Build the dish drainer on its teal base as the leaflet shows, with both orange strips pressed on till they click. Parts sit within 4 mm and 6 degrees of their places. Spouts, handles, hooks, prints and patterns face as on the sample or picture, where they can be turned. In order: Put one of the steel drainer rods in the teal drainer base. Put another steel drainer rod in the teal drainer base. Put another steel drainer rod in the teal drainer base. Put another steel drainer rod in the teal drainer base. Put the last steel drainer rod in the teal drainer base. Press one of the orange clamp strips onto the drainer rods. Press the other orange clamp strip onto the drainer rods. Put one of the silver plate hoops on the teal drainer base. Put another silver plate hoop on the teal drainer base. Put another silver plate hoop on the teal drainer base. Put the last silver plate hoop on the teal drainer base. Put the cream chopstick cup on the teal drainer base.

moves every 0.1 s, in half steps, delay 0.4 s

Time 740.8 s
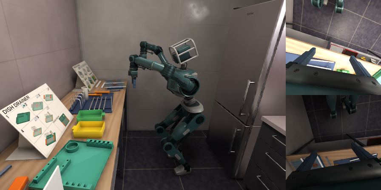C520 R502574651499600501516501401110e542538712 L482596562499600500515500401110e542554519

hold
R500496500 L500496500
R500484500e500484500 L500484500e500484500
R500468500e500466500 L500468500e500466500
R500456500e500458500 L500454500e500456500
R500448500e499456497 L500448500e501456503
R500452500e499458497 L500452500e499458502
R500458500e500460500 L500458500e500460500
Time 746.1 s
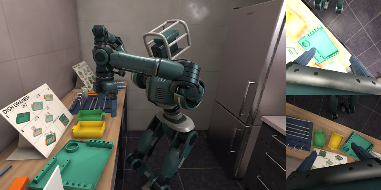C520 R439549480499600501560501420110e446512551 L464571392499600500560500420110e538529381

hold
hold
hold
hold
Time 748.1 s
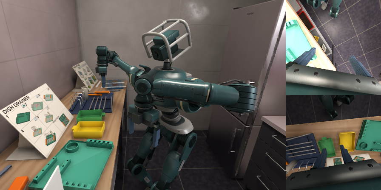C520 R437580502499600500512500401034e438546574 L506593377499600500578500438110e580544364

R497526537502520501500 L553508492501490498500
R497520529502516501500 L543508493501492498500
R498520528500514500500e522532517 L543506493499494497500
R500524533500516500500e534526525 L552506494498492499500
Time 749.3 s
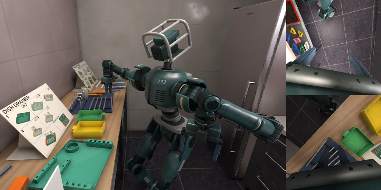C520 R436604536498600501451500413029e463580596 L556603371499600500593501462110e621579382

R496532572500536500500e579464511 L518508498e511494519
R497530570502536501500e568458506 L506502499
R497530570502536501500e557466501
R497530570502536501500
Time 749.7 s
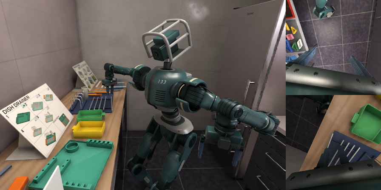C520 R436612552499600502428500430029e484579602 L572608369499600500596501471110e633583399

R496530572502536501500
R496526567502536501500
R498522558502530501500
R499518545502524501500e514508497
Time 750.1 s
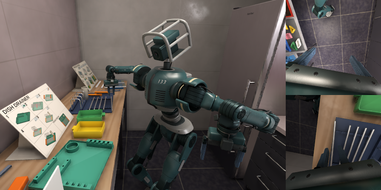C520 R435619568499600503412500453029e499571604 L574609368500600500596500471110e634583402

R499514531500516500500
R499512516500508500500
R500510507
R500508500
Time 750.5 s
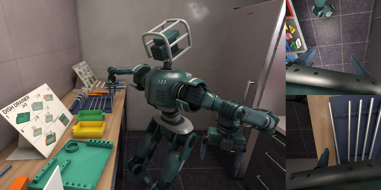C520 R435625582499600504402500478029e507571603 L574609368500600500596500471110e634583402

R501506498
hold
hold
R486506488500496500500
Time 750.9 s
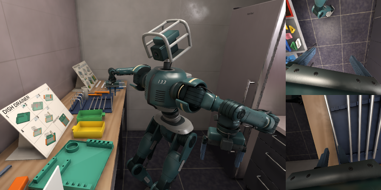C520 R435627585499600504402500482029e508572603 L574608368500600500596500471110e634583402

R475516476502494501500
R482534476e474510502
R499550480e490514501
R507554486e494512498
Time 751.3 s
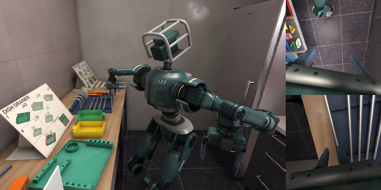C520 R434628584499600504402500481029e506572603 L574609368500600500596500471110e634583402

R508552491e498510499
R505544496
R500534500
R500518500
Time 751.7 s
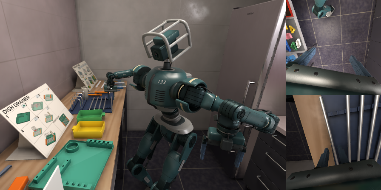C520 R432638579499600505402500479029e502574603 L574608368500600500596500471110e634583402

R500506500
hold
R500500500500500500471
hold
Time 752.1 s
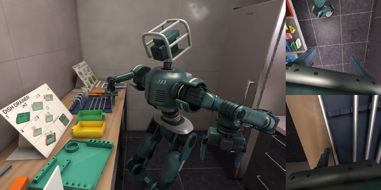C520 R432646579499600505402500479029e502575603 L574609368500600500596500471110e634583402

hold
hold
hold
hold
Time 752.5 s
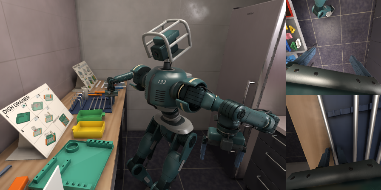C520 R432646579499600504402499479019e502575603 L574609368500600500596500471110e634583402

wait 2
R500476500
R500452500e506494499
R500440500e506494499
R500436500e503488499
R500442500e504490501
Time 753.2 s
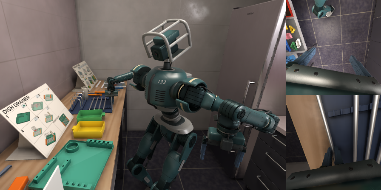C520 R432645579499600504402500479009e502574603 L574609368500600500596500471110e634583402

R498452496e497494501
R492472476e480498501
R487488451499502502500
R483496424498504503500
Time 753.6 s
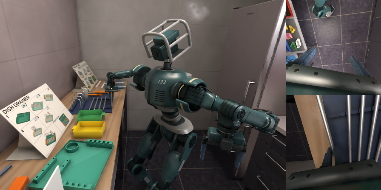C520 R433632579499600504402500479009e504572603 L574609368500600500596500471110e634583402

R480498403498506503500e432506501
R479496393498506503500
R478496392497506505500
R482496392497506505500
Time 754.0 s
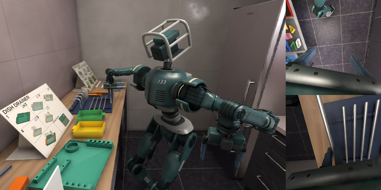C520 R431626573498600504402499480009e500572604 L574608368500600500596500471110e634583402

R484496394498506506500
R484496394498506506500
R487496393497506505500
R489496392497506505500
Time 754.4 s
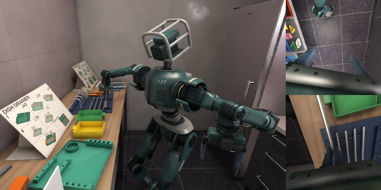C520 R426625551495600503401495484009e481572603 L574608368500600500596500471110e634582402

R489496392497506505500
R491496394498506503500
R491494394499506504500
R494494393498506506500
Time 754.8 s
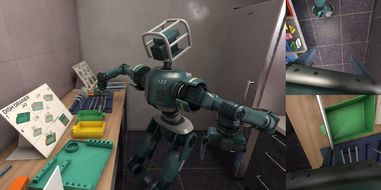C520 R422624524490599502401490489009e452569591 L574609368500600500596500471110e634582402

R497496392498506506500e433486398
R497496392498504506500e442482392
R497494392498504506500
R501494393498506506500
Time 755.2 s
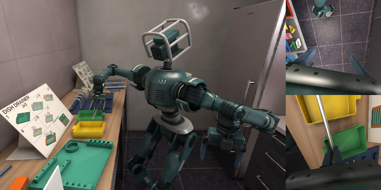C520 R420623500486599502401487494009e431568571 L574608368500600500596500471110e634582402

R504496392498506506500
R504496392498506506500
R504494392498504506500
R506494393497504505500
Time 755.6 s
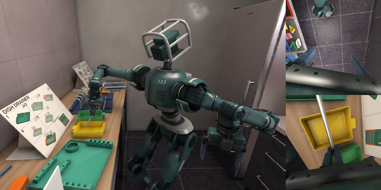C520 R419622476482598502402482498009e420565546 L574609368500600500596500471110e634583402

R508496393497506505500e510490394
R510498394498506506500
R512500395498504506500
R513504393498504506500
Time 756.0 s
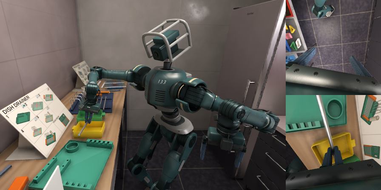C520 R419621455478598503402478502009e417564527 L574608368500600500596500471110e634583402

R513510393498506506500
R515520397498506506500
R515530405498504506500
R511542426498502506500
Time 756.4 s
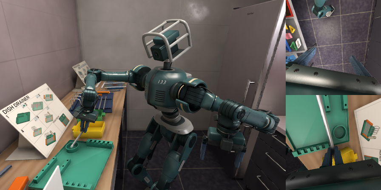C520 R422621428474597503404474507009e423564497 L574608368500600500596500471110e634583402

R507548449
R502542475499500502500
R500532493
R498520499
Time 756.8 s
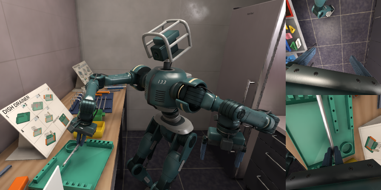C520 R425626406471596504405471512009e435568477 L574609368500600500596500471110e634583402

R499514502
R500508500
R500504500
hold
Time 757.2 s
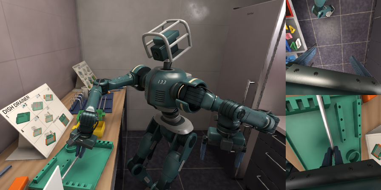C520 R426634401470595504406469512009e438572473 L574609368500600500596500471110e634583402

hold
hold
R493504503
R488508504501502503500
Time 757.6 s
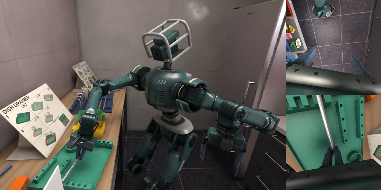C520 R426636401470595504406469512009e439573473 L574609368500600500596500471110e634583402

R491512503
R497514501
R500516500
R500514500
R500508500
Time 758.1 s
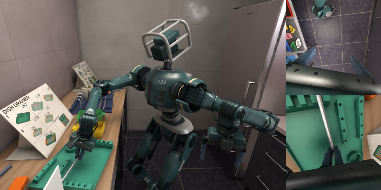C520 R424637402469595504406468513009e438574473 L574608368500600500596500471110e634583402

hold
hold
R500500500500500500510
R500500500500500500506
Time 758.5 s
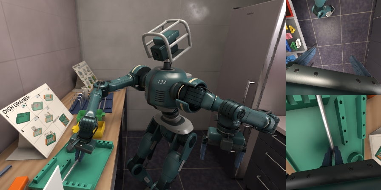C520 R424640402469595505406468513009e439575473 L574609368500600500596500471110e634583402

hold
hold
hold
hold
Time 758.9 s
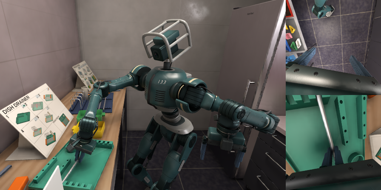C520 R424641402469595504406468513018e439575473 L574609368500600500596500471110e634583402

R500476500
R499452502500500500513
R499446509
R498454521501498498500
R499464549499496497500
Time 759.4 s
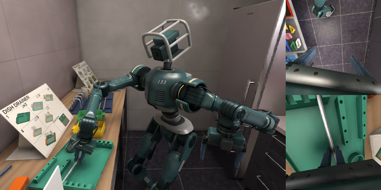C520 R424641402469595504406468513015e439575473 L574609368500600500596500471110e634583402

R496470579499496494500
R494478599500498493500
R494486607502496494500
R495494609502496494500
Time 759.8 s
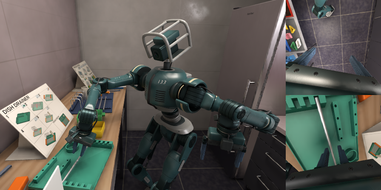C520 R424630404469595504406469512028e436569476 L574609368500600500596500471110e634583402

R494496611500496493500
R494498611500496493500
R495500609502496494500
R495502609502496494500
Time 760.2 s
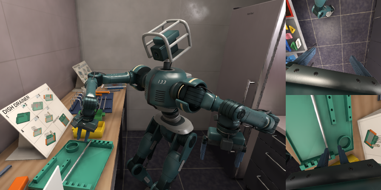C520 R423625424472596502404472509028e424565496 L574609368500600500596500471110e634583402

R495502609502496494500
R494502611500494493500
R495500609500494493500e522500620
R495500609502496494500e531498616
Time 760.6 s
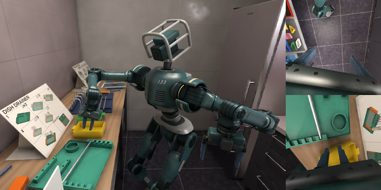C520 R422624448476597501403476506028e418565520 L574609368500600500596500471110e634583402

R493500608502496494500
R493502608502496494500
R493502608502496494500
R493500608501496496500
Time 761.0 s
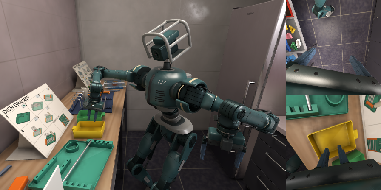C520 R421624473480598500402480502028e420566547 L574609368500600500596500471110e634583402

R493500608501496496500
R492500610502494494500
R492500610502494494500
R493500608502496494500e597514564
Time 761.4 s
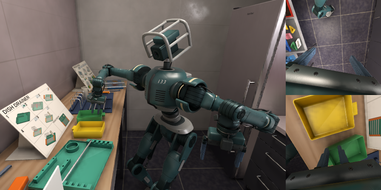C520 R420625500485599499401485498028e437568578 L574609368500600500596500471110e634583402

R493500608502496494500e591520548
R492500607501496496500
R492500610502496497500
R494500611503494495500
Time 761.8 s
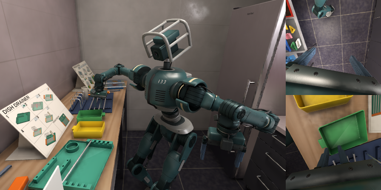C520 R419625524490599499401490494028e458570595 L574609368500600500596500471110e634583402

R493500608502494494500e564508516
R493500608502496494500 Le500502500
R493500605503496495500
R494500592502496497500
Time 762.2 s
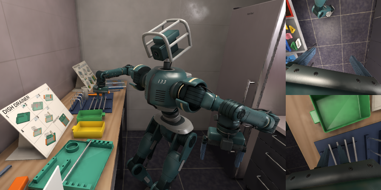C520 R418625546493600499401493492028e473572601 L574608368500600500596500471110e634582402

R497500574502496497500
R496502550
R497504529501498498500
R498508513
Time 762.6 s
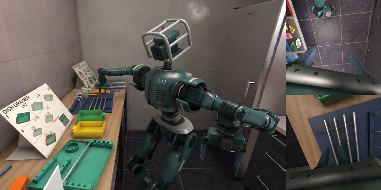C520 R417625570498600499401498488028e485574603 L574609368500600500596500471110e634583402

R501508503
R500506500
R498504499
hold
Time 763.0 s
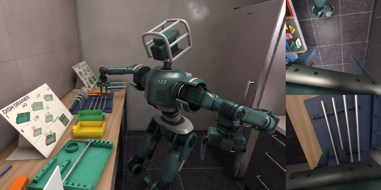C520 R416625582500600500401500486028e488573604 L574609368500600500596500471110e634583402

hold
hold
R502518494
R505538489
